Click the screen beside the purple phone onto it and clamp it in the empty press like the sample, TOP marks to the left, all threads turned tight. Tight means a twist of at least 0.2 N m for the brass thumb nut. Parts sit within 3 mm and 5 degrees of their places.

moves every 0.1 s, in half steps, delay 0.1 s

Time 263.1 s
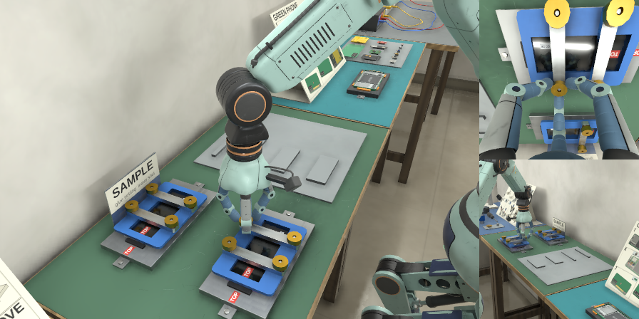C534 R501628385500600500414500449024t500480646i518510647m482510647e572519404

R500500500500508500500t500516491i479488486m522488486
R500498500500518500500t500516491i478488486m522487486
R500498500500550500500t500516492
R500498500500582500500
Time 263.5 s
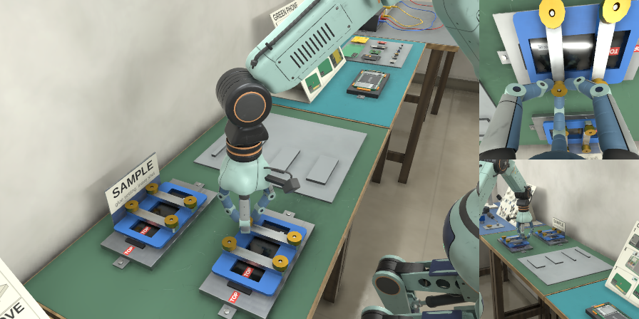C534 R501629385500600500410500456020t500482645i516509645m485509646e571519404

R500498500500596500500
R500498500500598500500
R500498500500600500500
R500498500500600500500
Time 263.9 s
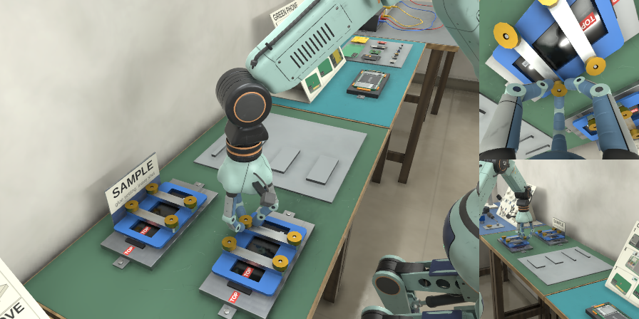C534 R501629385500600500402500520020t500482645i516509645m485509645e571519404

R500498500501598501500
R500498500501598501500
R500498500500598500500
R500498500500598500500
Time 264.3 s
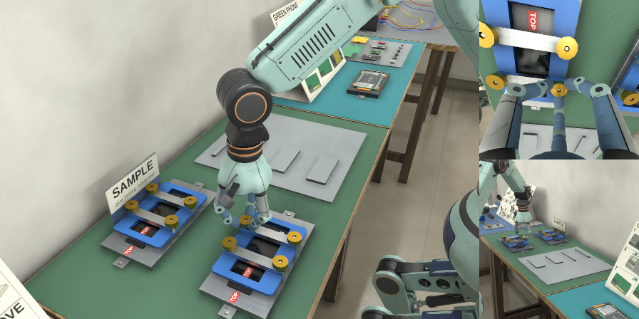C534 R501629385499600500442500582020t500482645i516509645m485509646e572519404

R500498500500600500500
R500498500500600500500
R500498500500598500500
R500496500500598500500
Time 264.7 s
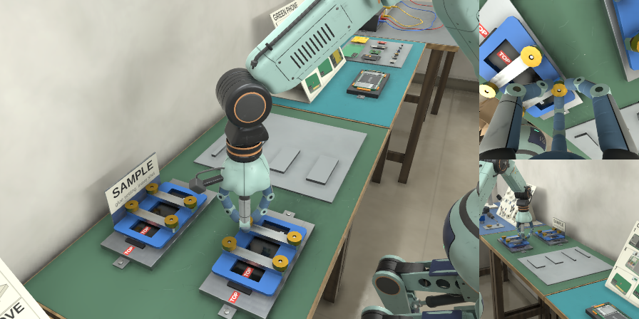C534 R501629385500600500522500598020t500482645i516509645m485509646e571519404

R500496500500598500500
R500498500501592501500
R500498500503558500500
R500496500500520500500
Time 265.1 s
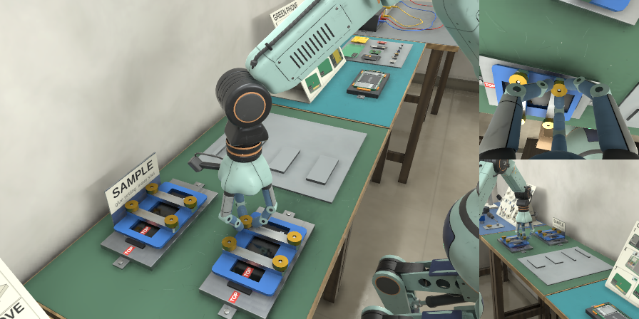C534 R501629385500600500578500562020t500482645i516508645m485509646e571519404

hold
R500498500500500500500i478490487m520486487
hold
hold
